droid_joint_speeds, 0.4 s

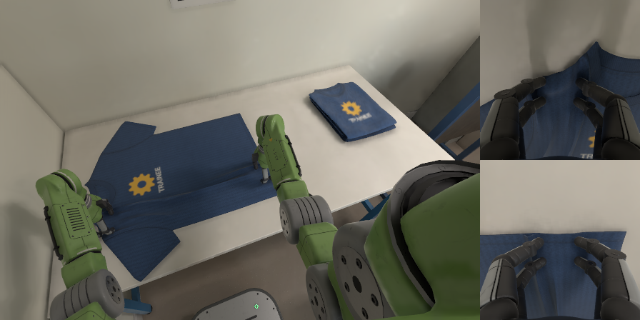R joints 11 -1 53 39 144 111 -47, 532 -282 16, 0 0 -100, -100 0 0, 46, tips 18 -32 147, 18 30 146, -18 32 147, -18 -32 147. L joints 14 7 33 58 139 120 -55, 530 310 16, 0 0 -100, 100 0 0, 45, tips 18 31 147, 18 -30 147, -18 -31 146, -18 31 146. Torso joints 753. Base. Head -20 54. Camera 100 -25 789, 55 -20 -81, -34 -94 0

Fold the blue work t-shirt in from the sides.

[0.00, 0.00, 0.00, 0.00, 0.00, 0.00, 0.00, 0.79, 0.000, 0.032, -0.007, 0.000, -0.048, -0.012, 0.000, -0.048, -0.010, 0.000, 0.051, -0.012, 0.00, 0.00, 0.00, 0.00, 0.00, 0.00, 0.00, 1.00, 0.000, -0.078, -0.029, 0.000, 0.098, -0.043, 0.000, 0.111, -0.040, 0.000, -0.112, -0.043, 0.000, 0.000, 0.000, 0.000, 0.00, 0.00]
